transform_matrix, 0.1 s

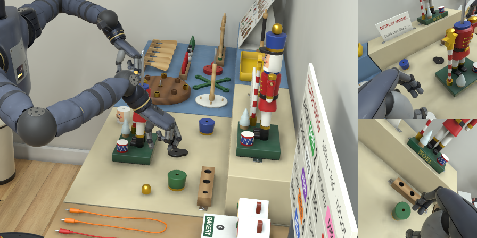R 582 -190 143, 0 0 -100, 100 3 0, 37, tips 16 21 125, 24 73 126, 7 73 125, -10 40 66, -21 39 60. L 425 239 177, -8 -34 -94, -98 22 0, 25, tips 15 -26 124, 24 -67 125, 7 -67 126, -10 -41 65, -21 -39 59. Base. Camera 668 -1728 953, -2 90 -42, 100 5 5
right matrix: -0.032 0.999 -0.001 0.582 0.999 0.032 -0.001 -0.190 -0.001 -0.001 -1.000 0.143; gripper: 0.037; thumb: 0.016 0.021 0.125; index: 0.024 0.073 0.126; middle: 0.007 0.073 0.125; ring: -0.010 0.040 0.066; little: -0.021 0.039 0.060
left matrix: -0.207 -0.975 -0.078 0.425 -0.913 0.222 -0.343 0.239 0.352 0.000 -0.936 0.177; gripper: 0.025; thumb: 0.015 -0.026 0.124; index: 0.024 -0.067 0.125; middle: 0.007 -0.067 0.126; ring: -0.010 -0.041 0.065; little: -0.021 -0.039 0.059
base: 0.000 0.000 0.000

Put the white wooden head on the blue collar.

right matrix: -0.032 1.000 -0.001 0.583 1.000 0.032 -0.001 -0.191 -0.001 -0.001 -1.000 0.143; gripper: 0.038
left matrix: -0.213 -0.973 -0.087 0.418 -0.905 0.230 -0.357 0.247 0.368 0.003 -0.930 0.131; gripper: 0.026; ring: -0.010 -0.040 0.066; little: -0.021 -0.039 0.060
